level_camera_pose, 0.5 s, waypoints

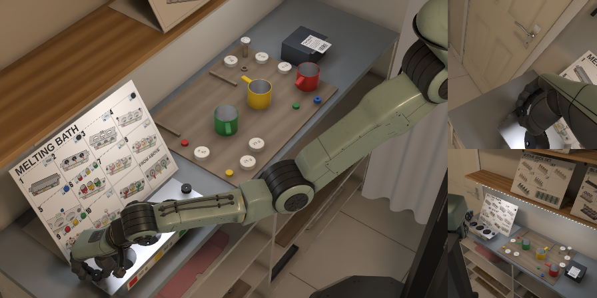R -306 1347 866, -1 100 0, -96 -1 29, 14, tips 9 40 146, 31 71 148, 10 77 149, -14 52 67. Base. Camera 1422, 0 72 69, 100 0 0
R424837466499600500404499529014t500500500i500500500m500500500r500500500 B500500500

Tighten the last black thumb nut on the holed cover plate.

R424833467500600500404500529020t499497499i500503499m501503500r500499500
